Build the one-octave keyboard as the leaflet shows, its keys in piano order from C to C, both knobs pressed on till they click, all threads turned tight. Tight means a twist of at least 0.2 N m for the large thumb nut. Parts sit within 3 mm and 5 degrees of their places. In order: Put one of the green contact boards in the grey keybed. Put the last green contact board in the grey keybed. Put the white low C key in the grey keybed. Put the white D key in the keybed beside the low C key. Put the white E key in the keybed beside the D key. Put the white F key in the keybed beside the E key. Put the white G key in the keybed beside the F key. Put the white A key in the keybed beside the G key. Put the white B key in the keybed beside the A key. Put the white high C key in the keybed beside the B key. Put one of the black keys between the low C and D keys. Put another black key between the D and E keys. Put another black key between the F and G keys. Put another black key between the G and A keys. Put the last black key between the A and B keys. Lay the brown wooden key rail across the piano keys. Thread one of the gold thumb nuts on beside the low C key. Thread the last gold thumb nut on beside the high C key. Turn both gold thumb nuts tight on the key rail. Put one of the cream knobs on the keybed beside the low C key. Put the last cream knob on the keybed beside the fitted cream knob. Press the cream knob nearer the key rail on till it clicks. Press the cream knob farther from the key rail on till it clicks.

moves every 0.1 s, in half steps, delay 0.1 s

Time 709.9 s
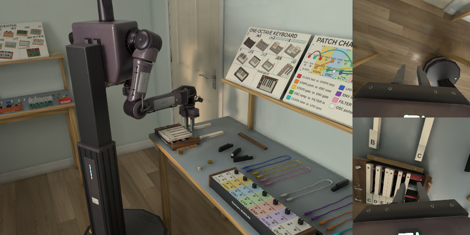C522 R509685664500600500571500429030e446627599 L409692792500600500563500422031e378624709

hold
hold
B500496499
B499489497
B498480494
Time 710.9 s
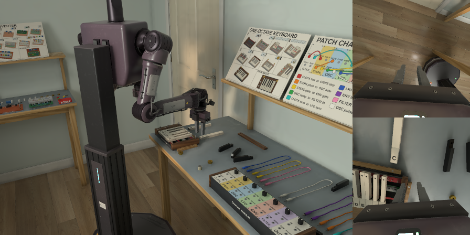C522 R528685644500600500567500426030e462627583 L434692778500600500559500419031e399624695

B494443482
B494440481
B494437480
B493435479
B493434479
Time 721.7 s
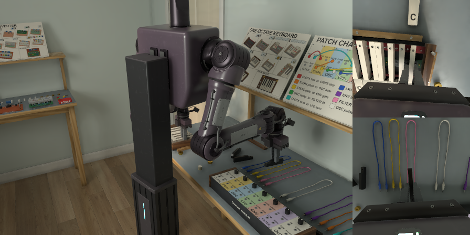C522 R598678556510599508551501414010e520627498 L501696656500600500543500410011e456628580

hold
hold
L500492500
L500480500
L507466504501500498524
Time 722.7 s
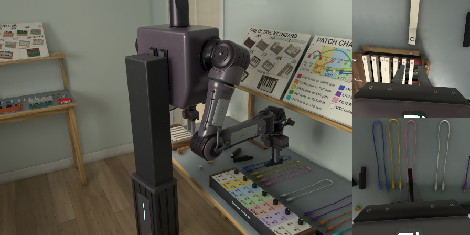C522 R598678555510599508551501414010e520627498 L517687665501600502543501410040e465631591

L601522554497498500500
L597526550496498502500
L585524542
L568522534
L544520522
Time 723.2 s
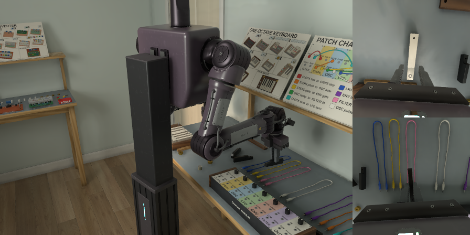C522 R598678556510599508551501414010e519627498 L542694678499600500544500410040e480628614

L519522508
L503520500
hold
hold
hold
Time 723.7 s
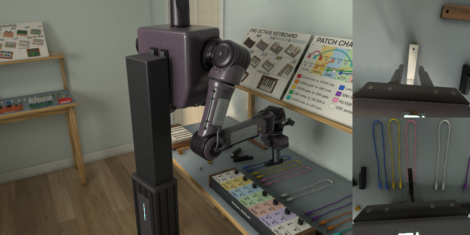C522 R598678555510599508551501414010e519627498 L545698679500600500544500410040e482627617

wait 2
L500504497
L501510496500502500500
L500510497
L497510497500500500460
hold
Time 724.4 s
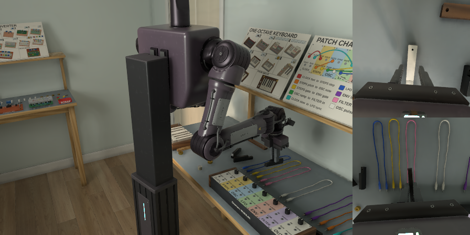C522 R598678556510599508551501414010e519627498 L545700679500600500543500410040e482627617

L498502499
hold
hold
hold
L498496499
L498484499
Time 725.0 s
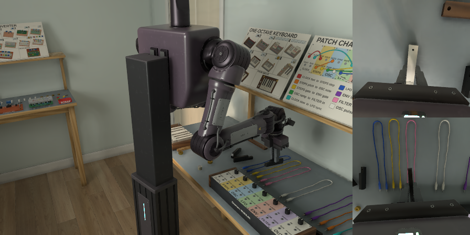C522 R598678556510599508551501414010e519627498 L545701679500600500544500410022e482627617

L498472496
L491460492
L482452487
L465454476501500498500
L447462466503500497500
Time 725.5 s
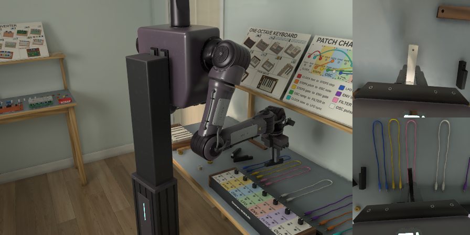C522 R598678556510599508551501414010e519627498 L543693678500600500544500410022e480628614

L426470451503500497500
L408474441504500498500
L399476436504500498500
L399478436503500500500
L407482440
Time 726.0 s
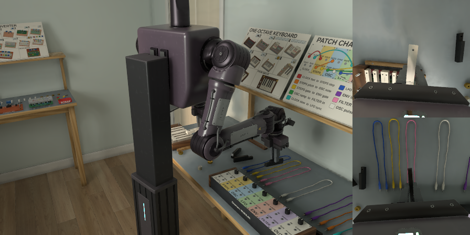C522 R598678555510599508551501414010e519627498 L522684664503600504544502410022e465631592

L420488449497500503500
L444506464
L468524479496500502500
L485532490495500503500
L494532495495500503500
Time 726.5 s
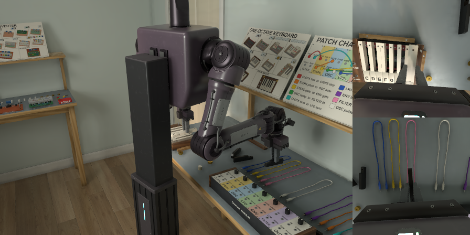C522 R598678555510599508551502414010e520627498 L504684652502600503544501410022e457627575

L497522497497500503500
L500510497
L500504497
L498504499
hold
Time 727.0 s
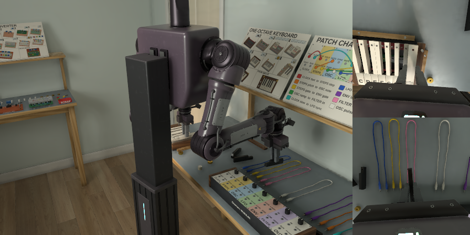C522 R598678556510599508551501414010e520627498 L503690652500600500544500410022e456627577

hold
hold
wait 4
L498502499
L498504499
L498504499
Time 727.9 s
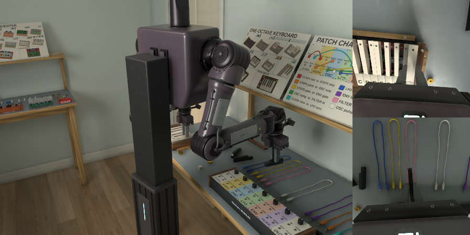C522 R598678556510599508551501414010e520627498 L503690652500600500544500410022e456627577

L500506497
L500506497
L498506499
L498508499
L498508499
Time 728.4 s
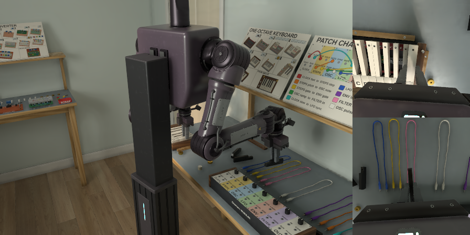C522 R598678556510599508551501414010e520627498 L503692652500600500544500410022e455627578

L498508499
L498508499
hold
L498502499
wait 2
L498502499500500500510
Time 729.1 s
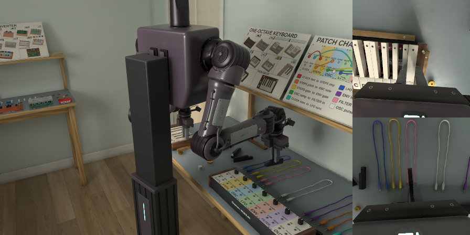C522 R598678555510599508551501414010e520627498 L503694652500600500544500410022e455627578

L498502499500500500507
hold
hold
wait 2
L498496499
L501484498
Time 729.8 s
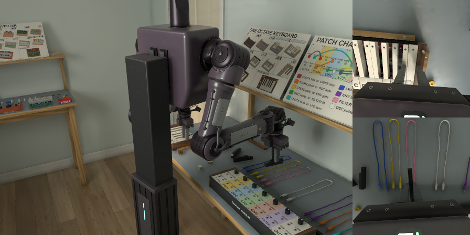C522 R598678555510599508551501414010e520627498 L503694652500600500543500410028e455628578

L517472499
L544468495503498497500
L575472492503496497500
L599478492503496497500
L614488489503494497500
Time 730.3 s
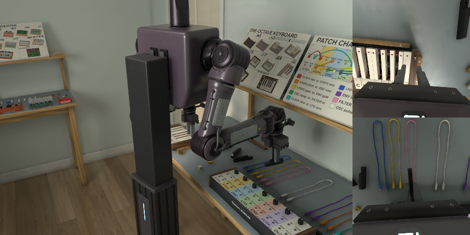C522 R598677555510599508551501414010e520627498 L513688651501600501545501411029e456628581

L618494490501494496500
L610494491501496496500
L596494489501496496500
L571496490
L546498492498498499500
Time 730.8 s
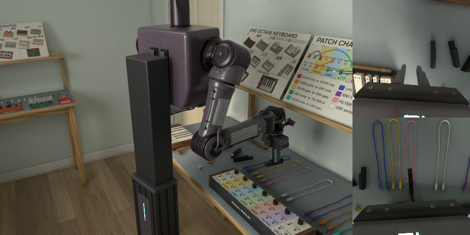C522 R598678556510599508551501414010e520627498 L545686649504600503549501413029e469631598

L524498497
L508498499
hold
hold
hold
hold
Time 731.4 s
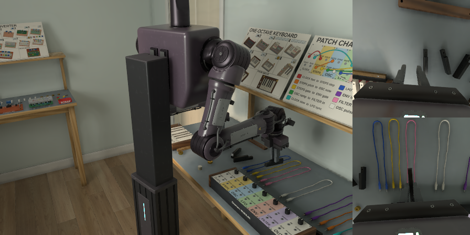C522 R598678555510599508551501414010e519627498 L550686648504600502550500413029e471631599

B500504503
B500512509
B500521516
B500530522
B500537527
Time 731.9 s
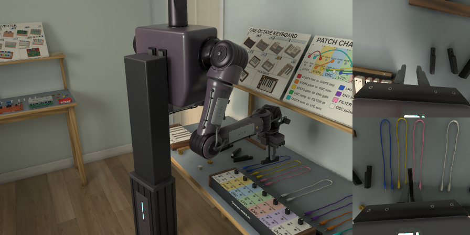C522 R594678563510599508554502416010e518627502 L543686654504600503553500415029e467631602

B499544533
B498550537
B498554541
B499558544
B498561546
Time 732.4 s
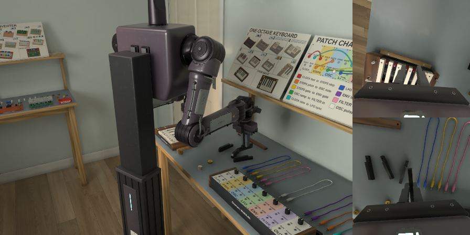C522 R568678601508599510566502425010e502627530 L503686683503600503566500424029e435631620

B498563547
B498564548
L498498497 B498564548
B498562547
B498559544
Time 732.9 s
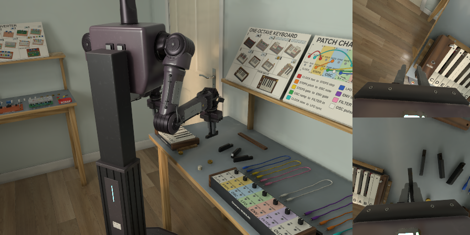C522 R534678636507599511578501437010e484627552 L457686706503600503577500436029e404631632

B498555542
B498550538
B499544533
B500538528
B500531523
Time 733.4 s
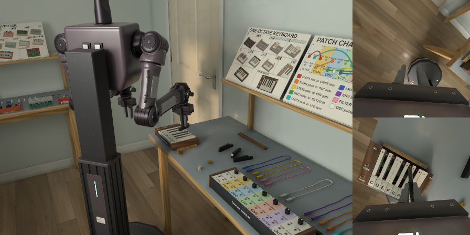C522 R498677664505599512587501450010e459627574 L411686720503600504586499449029e367631639

B500523517
B500514511
hold
hold
hold
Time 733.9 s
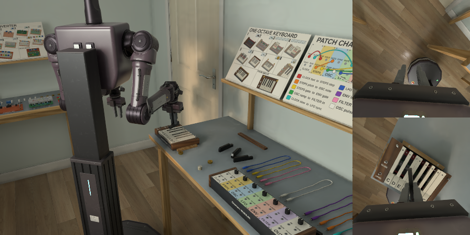C522 R489677669505599512588501453010e453627579 L400686723503600504588499452029e359631640

hold
hold
hold
hold
hold
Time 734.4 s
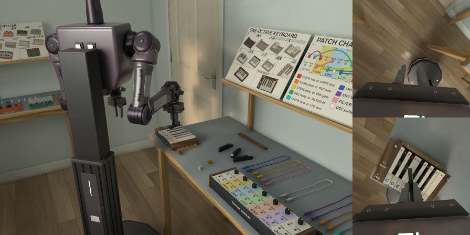C522 R489678669505599512588501453010e453627578 L400686723502600504588500452029e359631640

Re509500497
hold
Re514502498
hold
R498500501500494500500e512502504
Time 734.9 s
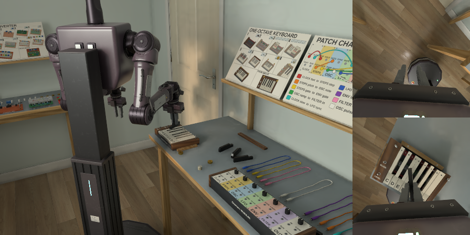C522 R490678669505599512588502453010e455627577 L400686723502600504588500452029e359631640

R499500503497486499500e507502508
R500500506497472499500
R499502511499454498500
R497504518501436497500
R499504521499422496500
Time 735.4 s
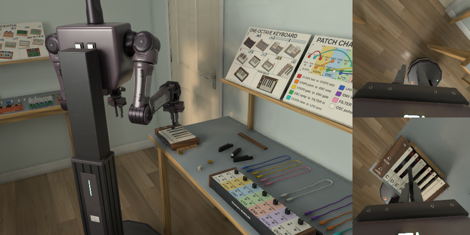C522 R489678671502599512598500480010e454627580 L401686723502600504588500452029e359631640

R497504522496414499500
R496506520492412503500
R496506520491412505500e500508563
R497504518490412508500e507508565
R497504518492412509500e509506560
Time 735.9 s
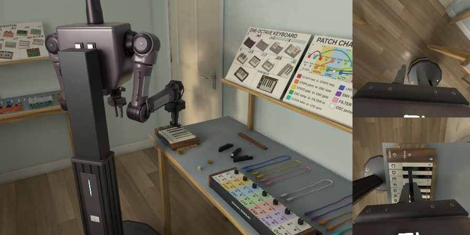C522 R489680678492600504581504559010e450630594 L400686723502600504588500452029e359631640

R498504520499412511500e514502548
R499504521504412511500e517500539
R499504521506412513500e517500539
R498504520506414513500e515500539
R498504520509418514500e515498539
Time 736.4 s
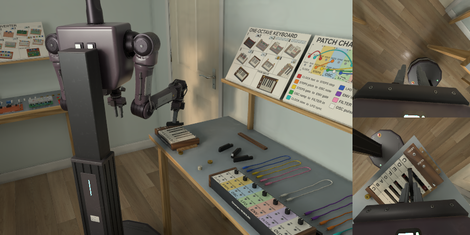C522 R488682684482598493501508600010e454630609 L400686723502600504588500452029e359631639

R497506518509428514500e513496534
R498508513508444512500e511496528
R498512507506464506500
R499518503503484503500
R499518498
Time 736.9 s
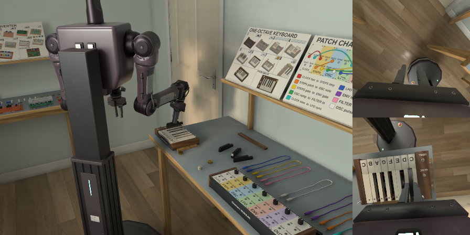C522 R488685688477597489457500590010e456629615 L400686723502600504588500452029e359631639

R499512498500498500500
R499506498
R500504500
hold
hold
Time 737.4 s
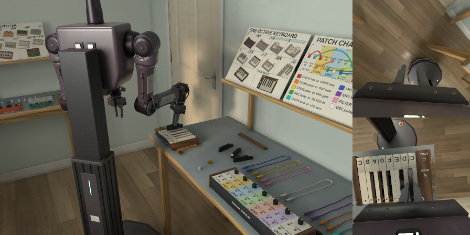C522 R488688688477597488456500590010e456629615 L400686723502600504588500452029e359631639

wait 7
R501498496
hold
hold
hold
R502502499
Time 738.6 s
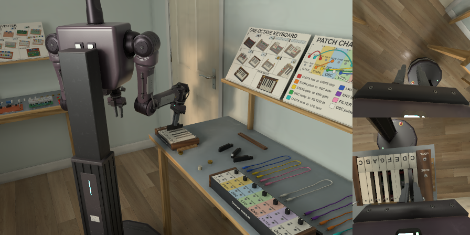C522 R488688688477597488456500590010e456629615 L400686723502600504588500452029e359631639

R504506499
R503506497
R499504498
R499504498
R499506498
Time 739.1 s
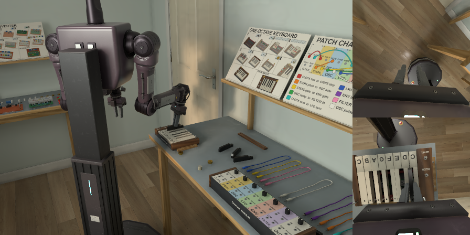C522 R489689688477597488456500590010e457629615 L400686723502600504588500452029e359631639

R499508498
R499512498
R499514498
R499510498
R499504498
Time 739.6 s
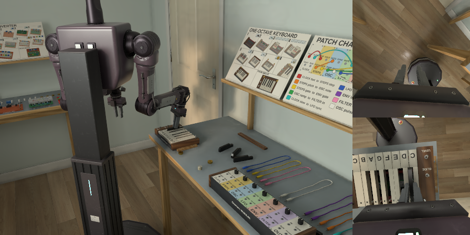C522 R489693688477597489456500590010e457630615 L400686723502600504588500452029e359631639

hold
hold
R499500498500500500510
R499500498500500500506
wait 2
R499500498
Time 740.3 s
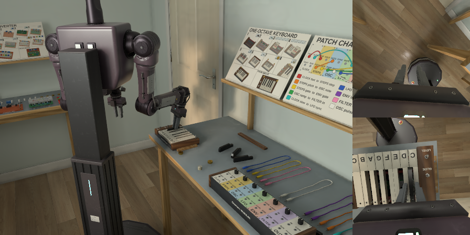C522 R489693688477597488456500590020e458630615 L400686723502600504588500452029e359631639

hold
hold
hold
R499492498
R499480498
R504472492501504497500
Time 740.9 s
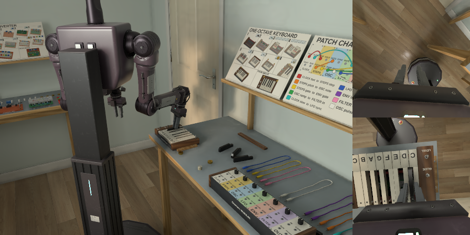C522 R489691688477597488456500590016e457630615 L400686723502600504588500452029e359631639

R512470485500510494500
R529476472499520490500
R548486455499534485500
R563494441502544480500
R572496432503550478500
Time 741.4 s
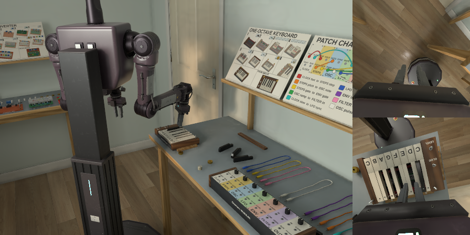C522 R497686680484598493476503597016e457630609 L400686723502600504588500452029e359631639

R571496434504550480500
R560496445504542482500
R544498460504530486500
R527498474503520491500
R514498485501510496500
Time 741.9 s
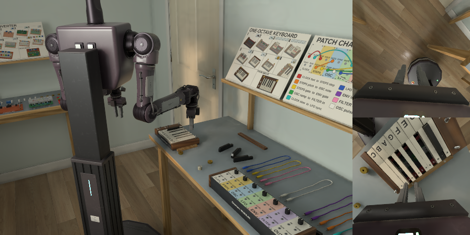C522 R513686666499600500514500599016e457631595 L401686722502600504588500452029e359631640

hold
R499498498500500500500
hold
hold
B500498498
B499493494
